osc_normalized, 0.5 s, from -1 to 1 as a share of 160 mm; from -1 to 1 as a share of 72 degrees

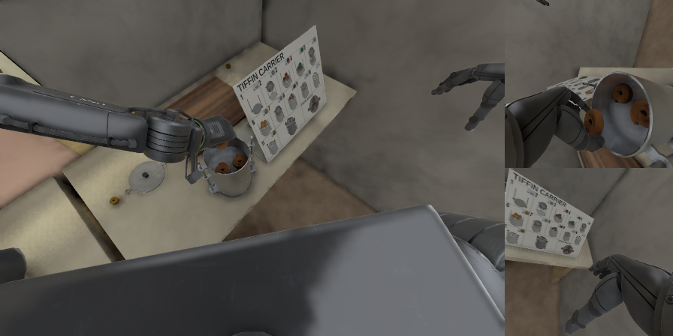R 323 -466 336, 0 0 -100, 100 0 0, 81, tips 13 -11 103, 18 89 104, 3 90 105, -11 90 102, -24 88 86. L 419 22 204, 44 14 -89, -30 95 0, 30, tips 12 -10 105, 12 -68 105, 5 -37 54, -9 -35 48, -18 -35 44. Base. Camera 115 -13 616, 45 -8 -89, -17 -98 0

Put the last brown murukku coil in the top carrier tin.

[0.000, 0.000, 0.000, 0.000, 0.000, 0.000, -1.00, 0.000, 0.000, 0.000, 0.000, 0.000, 0.000, 0.000, 0.000, 0.000, 0.000, 0.000, 0.000, 0.000, 0.000, 0.000, -0.001, -0.001, -0.016, 0.000, 0.000, -0.010, 0.63, 0.000, 0.000, 0.000, 0.000, 0.000, 0.000, 0.000, 0.000, 0.000, 0.000, 0.000, 0.000, 0.000, 0.000, 0.000, 0.000, 0.000, 0.000]
